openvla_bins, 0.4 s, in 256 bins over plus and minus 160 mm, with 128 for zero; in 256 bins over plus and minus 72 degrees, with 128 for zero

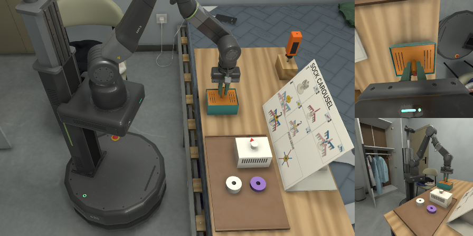R 192 -111 1456, -1 66 75, -100 2 -2, 13. Base. Camera 1448, 0 -66 -76

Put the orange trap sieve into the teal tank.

128 131 131 128 128 128 16 128 128 128
